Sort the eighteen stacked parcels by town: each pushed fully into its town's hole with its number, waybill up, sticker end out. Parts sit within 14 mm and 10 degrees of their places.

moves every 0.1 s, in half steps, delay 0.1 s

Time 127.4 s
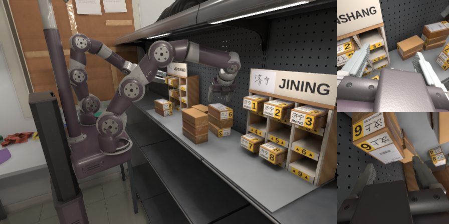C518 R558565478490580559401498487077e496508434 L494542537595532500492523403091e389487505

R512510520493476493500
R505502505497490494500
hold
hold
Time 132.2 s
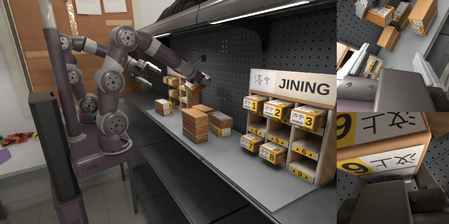C518 R545544508564545562460451577073e455489436 L482539510583551479448560440091e372487497

R433518477520552547500
R415526478522556555500
R401528481520554559500e466484480 Le500502500
R398528487516546556500e477478484
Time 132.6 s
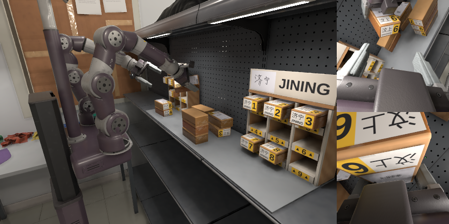C518 R529548503566561544513433573073e445488430 L482538509583551479448560440091e372487497

R408528494511536549500e486482490 Le500498500
R431520498507524537500
R460512501504512524500
R484502501
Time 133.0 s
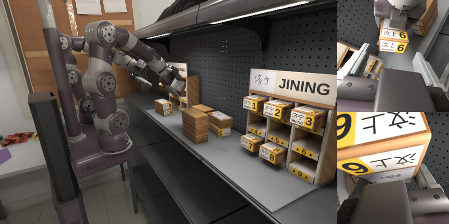C518 R511553501553577535550438560073e442486428 L482538510583551479448560440091e372487497

L500500498
hold
R500498502500500500500
hold
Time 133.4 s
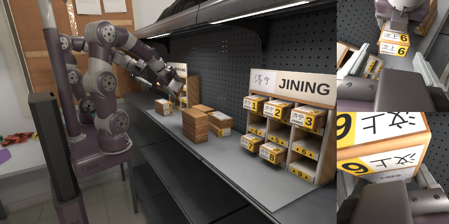C518 R510554501551578535552439560073e442486428 L482539509583551479448560440091e372487497

hold
hold
hold
R502498500 L498500502
hold
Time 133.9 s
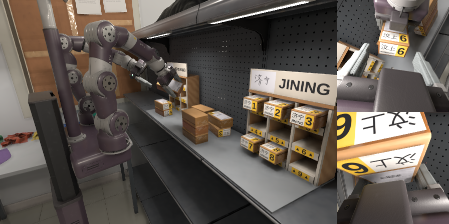C518 R510554501551579535552439560073e442486428 L482539510583551479448560440091e373487497

hold
hold
L508504497498502500500
L517512493
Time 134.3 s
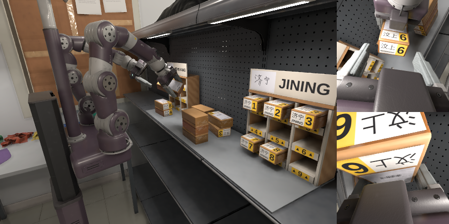C518 R510554501551578535552439560073e442486428 L482539510583551478447560440091e373487498

L529518491
L537522490
L539524489e544492519
L533520490e539492516
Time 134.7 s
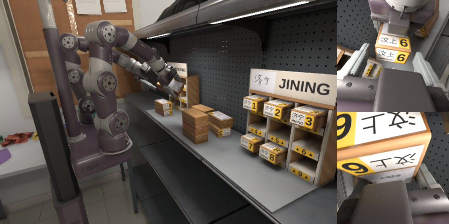C518 R510554501551578535552439560073e442486428 L490544508583552478447560440091e381486501

L525514492e530496511
L515510495e519500507
L506504497
hold
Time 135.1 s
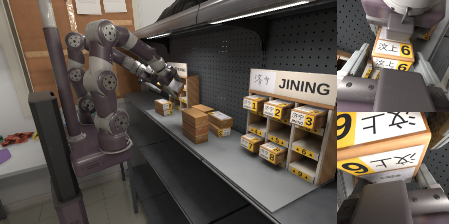C518 R511554501551579535552439560073e443485428 L494547506583552478447560440091e386485503

hold
hold
L500498500
L500498500498500500479
hold
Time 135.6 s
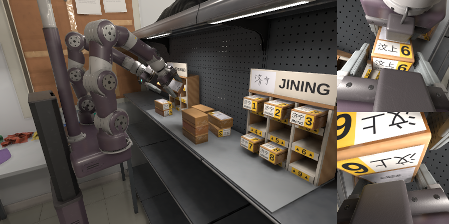C518 R510554501551579535552439560073e443485428 L494546506583551478447560440090e386485503

L498498500500500500500
R500498500 L498498498
hold
hold
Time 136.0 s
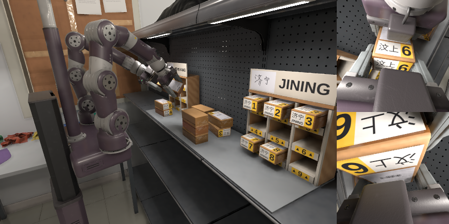C518 R511554501551579535552439560073e443485428 L494546507583551478447559439073e386485503

hold
hold
R500500498500500500518
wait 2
R498498500
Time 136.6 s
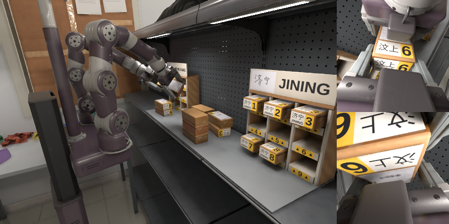C518 R511554501551578535552439560091e443485428 L494546506583552478447559440073e386485503

R498498500
hold
hold
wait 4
R489484494 L498500500
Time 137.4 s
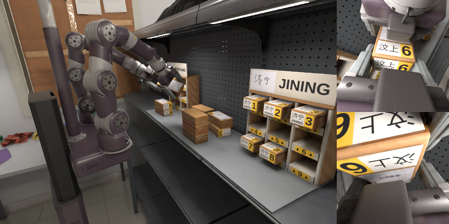C518 R511554501551579535552439560091e443485428 L494546506583552478447559440073e386485503

R480468487 L496502503498500500500
R471458483 L496506501486494500500
R468452479 L500514500467486500500e515498505
R470456481 L510524508448472495500e532500511
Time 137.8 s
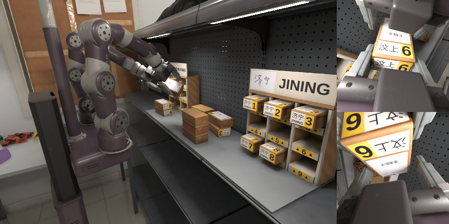C518 R505545498551578535552439560091e438485422 L494548507584549476450551430073e388485504

R477464486 L517532526433460489500e545504516
R488480492 L521538551432448483500e554514521
L521540574442440480500e561518522
R500498500 L510548594456434481500
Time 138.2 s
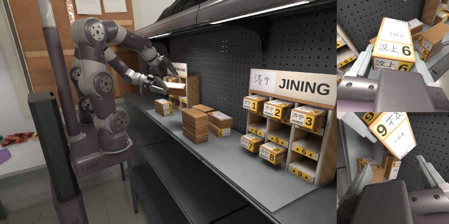C518 R502541496551578535552439560091e436485418 L498556517595529490485514402073e399487508

L494558607469432485500
L472568596484436493500
L459574582494442501500
L478556561499460504500
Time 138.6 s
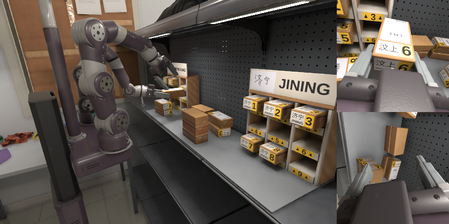C518 R502541496551579535552439560091e436485418 L493571538592525531532499405073e413494511

L505530542500478502500
L512510522500490500500
hold
hold
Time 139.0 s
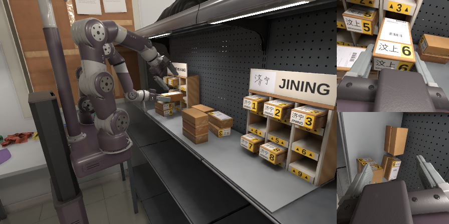C518 R502541496551579535552439560091e436485418 L495575544588526540542500409073e418496513

hold
hold
hold
L507498503
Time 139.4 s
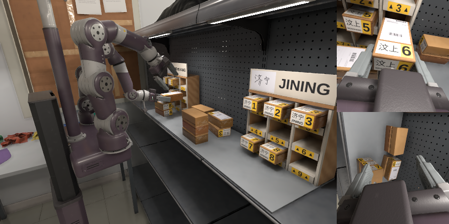C518 R502541496551579535552439560091e436485418 L494575544588526540542500409073e418496513

L514496510502500498500
L522496512
L531496515
L540498517
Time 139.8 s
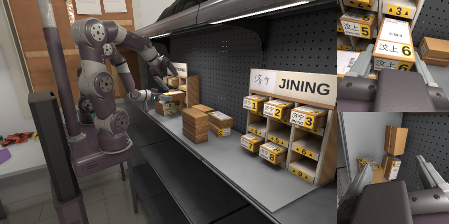C518 R502541496551579535552439560091e436485418 L500574546588525540542500409073e421497514

L546498520
L551498524
L553498523
L548498520
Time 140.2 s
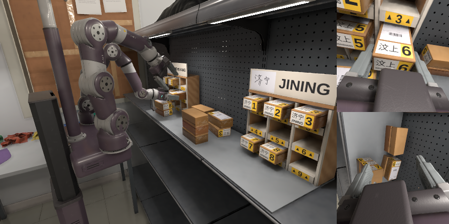C518 R502541496551579535552439560091e436485418 L511575551588525540542500409073e427501517

L538500518
L526502512
L516500507
hold
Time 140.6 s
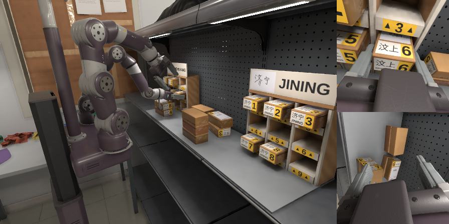C518 R502541496551579535552439560091e436485418 L518575554588525540542500409073e430503519

hold
L498498498
hold
L498498498500500500510
L498498498500500500504
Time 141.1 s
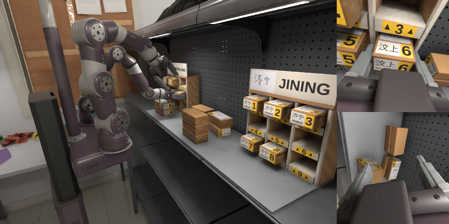C518 R502541496551579535552439560091e436485418 L518575554588525540542500409078e431503519

hold
hold
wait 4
L498496498
hold
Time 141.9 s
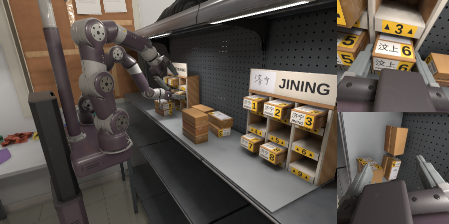C518 R502541496551579535552439560091e436485418 L518575554588525540542500409077e431503519

hold
hold
L474498490
L450498480
L436498471
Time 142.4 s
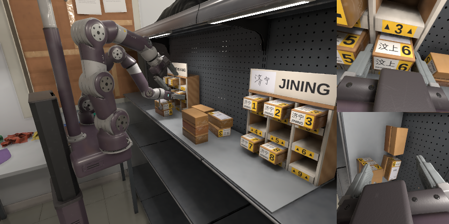C518 R503541496551579535552439560091e436485418 L514575553588525540542500409077e428501517

L430494461500502502500
L432466445502508498500
L438438434501512492500
L455434439503510491500
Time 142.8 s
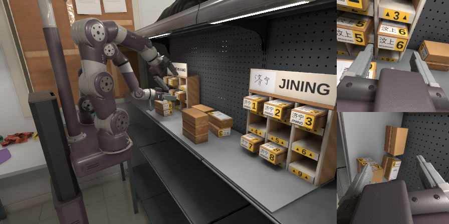C518 R502541496551579535552439560091e436485418 L500571543590524537538500408077e415494512

L472446454503508491500
L488472476
L497490492500502498500
hold
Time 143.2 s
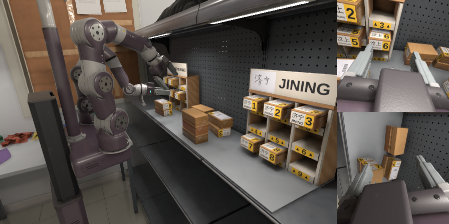C518 R502541495551579535552439560091e436485418 L495562535592519533534499406077e407491508

hold
hold
hold
B500497498
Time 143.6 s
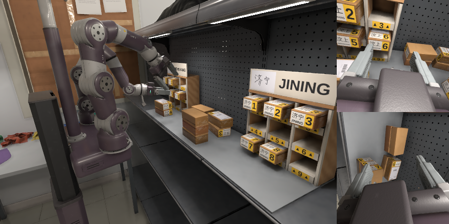C518 R502541496551579535552439560091e436485418 L495562535592519533534499406077e407491508

B500488491
B499476481
B499464472
B498452465
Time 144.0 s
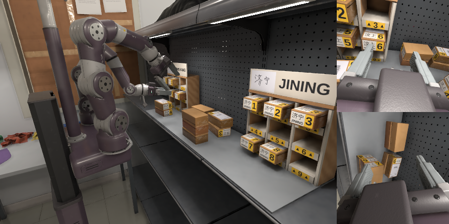C518 R507541488553579532554440558091e439485408 L501562527594519529530498405077e415491500

B498444459
B497439454
B496437451
B496437452
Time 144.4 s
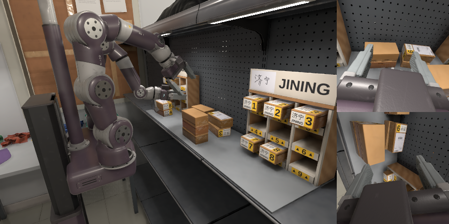C518 R523541451556579526562439550091e445485382 L523562491597519517518499402077e434491476

B497439454
B498445459
B498454465
B498464472
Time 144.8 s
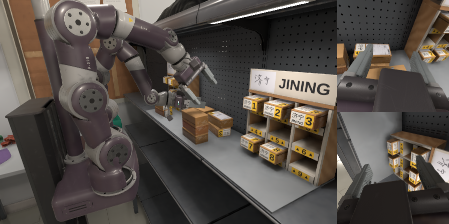C518 R534541412559579519568439542091e448485356 L539562452598519504505499400077e448491451

B499477482
B500489492
R496498511
hold
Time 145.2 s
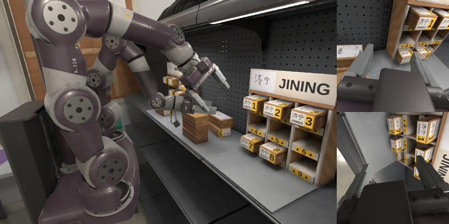C518 R536541399560578516569439539091e448485349 L543561439598519500500499400077e451491444

hold
hold
hold
hold
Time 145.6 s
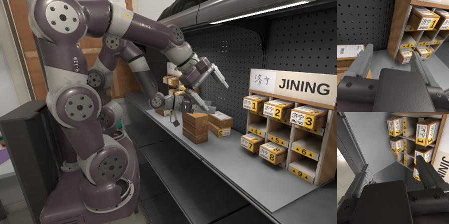C518 R536541400560579516569439539091e448485350 L543562440598519500500499400077e451491444

hold
hold
L506484501509506494514
L514464498522514488500
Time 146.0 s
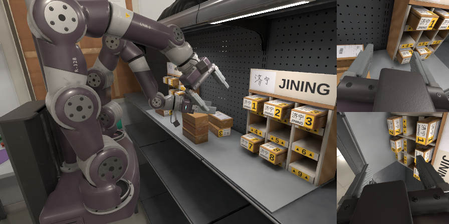C518 R536541400560579516569439539091e448485349 L543561440598519499499500400080e451491444

L521442492539524481500
L525426490552530473500
L525424490563534467500
L522436488571536467500
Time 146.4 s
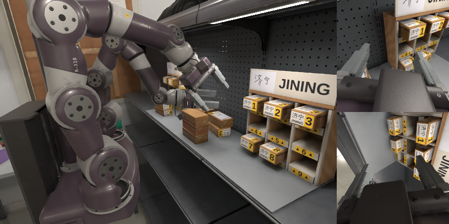C518 R536541400560579516569439539091e448485349 L548548438599505485484533407091e450490447

L520454488573536467500
L518472489574536469500
L517488491576536469500
L513498494576538469500
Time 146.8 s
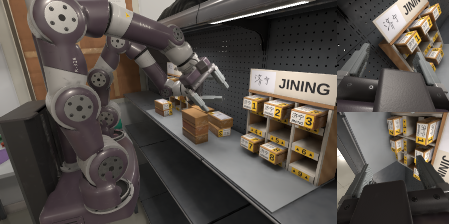C518 R536541400560579516569439539091e448485349 L553540436591498459477581446091e454491451

L510504496572538469500
L506510497571538467500
L502518502569540466500
L501524506569542466500
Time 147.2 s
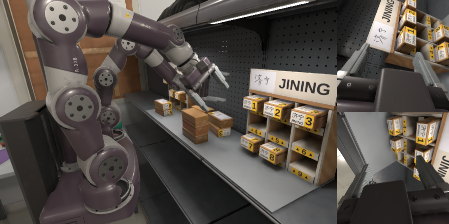C518 R536541400560579516569439539091e448485349 L555541435576507435493600503091e461494457

L498528513567542466500
L497532519565544466500
L494538525564546469500
L495540531562546469500
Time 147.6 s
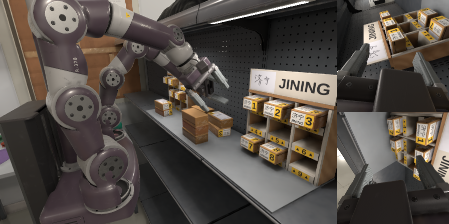C518 R536541400560579516569439539091e448485349 L555548439556527422527584548091e468498462

L495544541562548469500
L496546549562550471500
L500546559560550473500
L504546568561550475500
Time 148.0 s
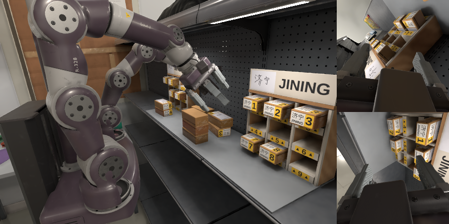C518 R536541400560579516569439539091e448485349 L555558448536553423563547562091e476504467

L505550578561550479500
L508552584560548483500
L519550584554544486500
L527548576547536488500
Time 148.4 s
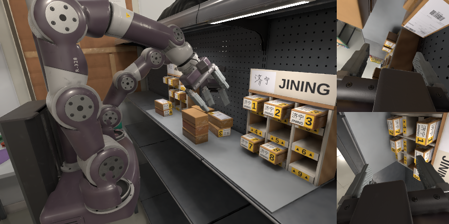C518 R536541400560579516569439539091e448485349 L557569466520579442589510545091e485513472

L525544548532524495500
L513536518516512499500
L504520499508504501500
L499506496
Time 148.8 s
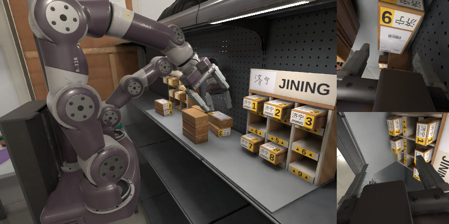C518 R537541400560579516569439539091e447485349 L562578475515589456595500531091e490520473

hold
hold
hold
hold
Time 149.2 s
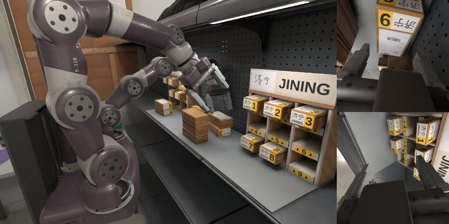C518 R536541400560579516569439539091e447485349 L562578475515589457595500531091e490520473

hold
hold
hold
L499510492
L498524486498502500500
